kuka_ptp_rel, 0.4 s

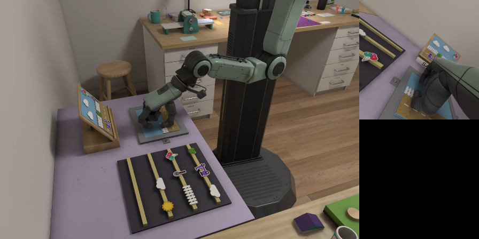R joints 75 3 106 -10 -65 13, 205 -534 6, 1 -14 -99, 3 -99 14, 13, tips 23 33 130, 23 78 131, 8 52 89, -14 48 80. Torso joints 655. Base. Camera 940 -638 577, -78 20 -59, 25 97 -1

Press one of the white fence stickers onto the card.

PTP_REL {A1 0.05, A2 -0.16, A3 -0.28, A4 0.00, A5 0.45, A6 0.04}
GRIP(13.3)
SET_thumb({thumb_x -0.8, thumb_y 0.5, thumb_z -1.1})
